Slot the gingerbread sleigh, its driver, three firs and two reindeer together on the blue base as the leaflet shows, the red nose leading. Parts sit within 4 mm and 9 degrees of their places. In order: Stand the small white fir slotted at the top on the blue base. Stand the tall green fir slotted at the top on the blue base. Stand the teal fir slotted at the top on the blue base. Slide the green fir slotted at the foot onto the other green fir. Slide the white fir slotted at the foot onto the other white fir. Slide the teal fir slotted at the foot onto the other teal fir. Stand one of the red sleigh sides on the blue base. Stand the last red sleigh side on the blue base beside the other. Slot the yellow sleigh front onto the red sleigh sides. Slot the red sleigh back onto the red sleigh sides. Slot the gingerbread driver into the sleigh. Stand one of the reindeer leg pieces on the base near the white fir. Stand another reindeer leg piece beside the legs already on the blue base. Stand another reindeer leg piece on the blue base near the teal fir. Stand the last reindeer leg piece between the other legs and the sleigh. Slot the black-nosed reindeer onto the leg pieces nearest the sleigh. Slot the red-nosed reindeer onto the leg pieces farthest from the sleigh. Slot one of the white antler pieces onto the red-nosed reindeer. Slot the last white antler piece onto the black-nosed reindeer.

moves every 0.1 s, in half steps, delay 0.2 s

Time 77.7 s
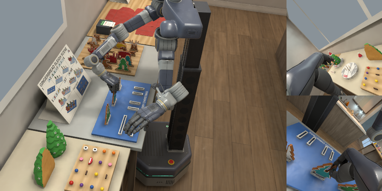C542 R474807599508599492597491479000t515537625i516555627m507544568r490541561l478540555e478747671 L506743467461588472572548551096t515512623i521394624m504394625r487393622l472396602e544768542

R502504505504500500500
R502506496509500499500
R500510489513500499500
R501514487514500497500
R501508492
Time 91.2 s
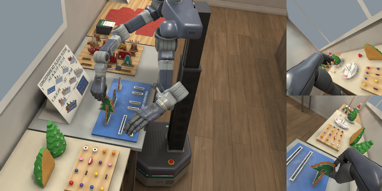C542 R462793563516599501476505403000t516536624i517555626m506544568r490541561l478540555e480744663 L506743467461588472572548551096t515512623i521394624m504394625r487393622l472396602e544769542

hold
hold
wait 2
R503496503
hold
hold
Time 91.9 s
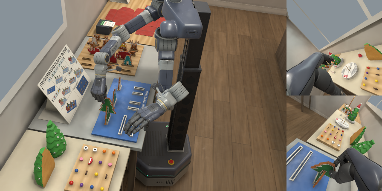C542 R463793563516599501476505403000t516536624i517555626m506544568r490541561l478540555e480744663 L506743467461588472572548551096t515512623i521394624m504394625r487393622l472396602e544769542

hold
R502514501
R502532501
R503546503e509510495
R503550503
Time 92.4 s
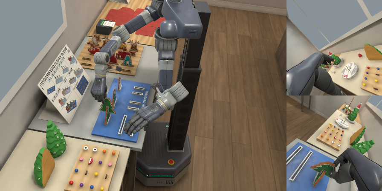C542 R463795563516599501476505403000t516536624i517555626m506544568r490541561l478540555e481746663 L506743467461588472572548551096t515512623i521394624m504394625r487393622l472396602e544769542

R501544503
R501534503
R503516503
R504502502
hold
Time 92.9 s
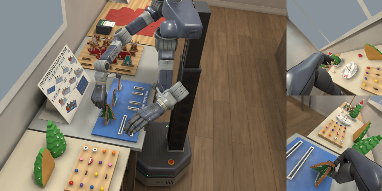C542 R463807563516599501476505403000t516536624i517555626m506544568r490541561l478540555e483748662 L506743467461588472572548551096t515512623i521394624m504394625r487393622l472396602e544769542

hold
R501498503t500503499i500497499
Rt500501500i500499500
Rt500499500i500501500
Rt500498500i500502500
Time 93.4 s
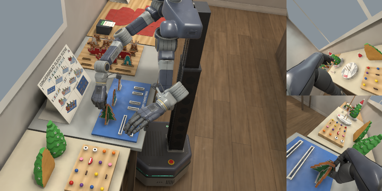C542 R463807563516599501476505403000t515536625i516555626m506544568r490541561l478540555e483748662 L506743467461588472572548551096t515512623i521394624m504394625r487393622l472396602e544769542

Rt501496500i500504500
Rt500495500i499505500
Rt500495500i499508500m500500502r500500502l500500502
Rm500499504l501499502
Rr500500503l501499503
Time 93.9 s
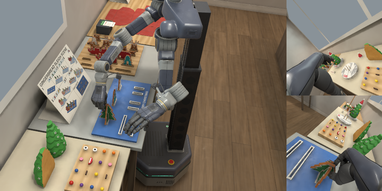C542 R463807563516599501476505403008t516530625i516562626m506544569r490541562l478540556e483748662 L506743467461588472572548551096t515512623i521394624m504394625r487393622l472396602e544769542

Rm500499503
Rm500500502r500500502l500500502
R503488503m500501502r500500502
R503474503l500500501
R501456503l500500501
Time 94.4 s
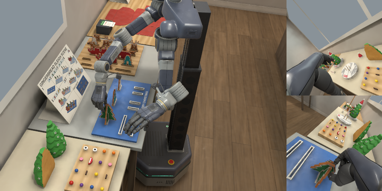C542 R463806563516599501476505403010t516529625i516565626m506543573r491541565l479539559e483748662 L506743467461588472572548551096t515512623i521394624m504394625r487393622l472396602e544769542

R502446501
R504440502
R503440503
R501452503
R501468503e490480498
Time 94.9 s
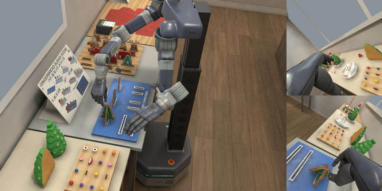C542 R463792563516599501476505403010t516529625i516565626m506544574r490541566l479539560e480744664 L506743467461588472572548551096t515512623i521394624m504394625r487393622l472396602e544769542

R504484502
hold
R503498503
hold
B500499500
B502491499
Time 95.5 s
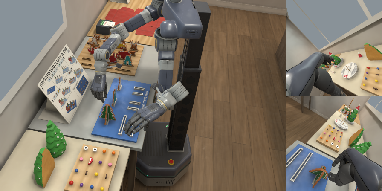C542 R463788563516599501476505403010t516529625i516565626m506544574r490541566l479539560e478742664 L506743467461588472572548551096t515512623i521394624m504394625r487393622l472396602e544769542

B505477498
B507462496
B509451495
B510447494
B509450495
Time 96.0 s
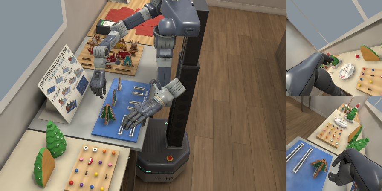C542 R459788578516599501475505403010t516529625i516565626m506544574r490541566l479539560e475742680 L501743482461588472572548550096t515512623i521394624m504394625r487393622l472396602e540769557

B507460496
B505475498
hold
hold
hold
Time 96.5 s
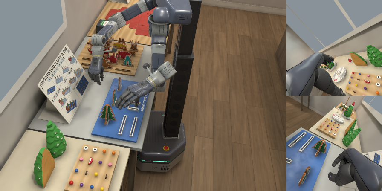C542 R454788599516599500474504404010t516529625i516565626m506544574r490541566l479539560e472742698 L495742503461588472573548549096t515512623i521394624m504394625r487393622l472396602e535769575

hold
hold
hold
hold
hold
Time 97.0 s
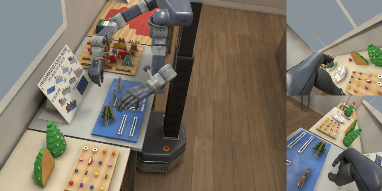C542 R454788598516599501474505404010t516529625i516565626m506544574r490541566l479539560e472742698 L496742501461588472573548549096t515512623i521394624m504394625r487393622l472396602e535769574

hold
hold
R501484509
R499468519
R494456541499500502500
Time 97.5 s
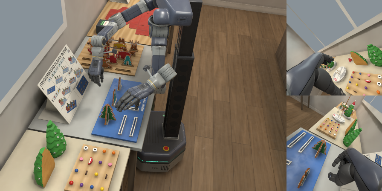C542 R454787598516599501474505404010t516529625i516565626m506544574r490541566l479539560e472742698 L496743501461588473573548549096t515512623i521394624m504394625r487393622l472396602e535769574

R490456567499498502500
R485466589499498502500
R483476601501498503500e485512585
R481486605501498503500e491514587
R481494606e500520586
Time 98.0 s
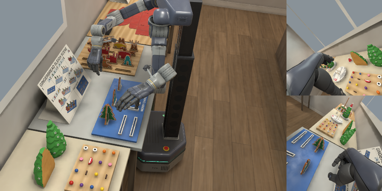C542 R450777616514599500475504403010t516529625i516565626m506544574r490541566l479539560e467743715 L496743501461588473573548549096t515512623i521394624m504394625r487393622l472396602e535769574

R481498606500498500500e509522584
R481498606501498503500e514520581
R481500606501498503500e518518578
R482500607501498503500e524518574
R482498607e527514571
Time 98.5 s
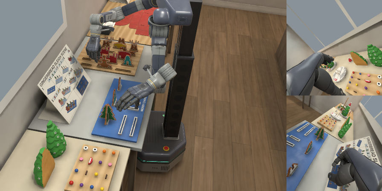C542 R444777648511599500476503403010t516529625i516565626m506544574r490541566l479539560e470749739 L496743501461588473573548549096t515512623i521394624m504394625r487393622l472396602e535769574

R481498606501496503500e529512566
R481500606e531510562
R479500606499498502500e534508559
R479498604
R481498605501498503500
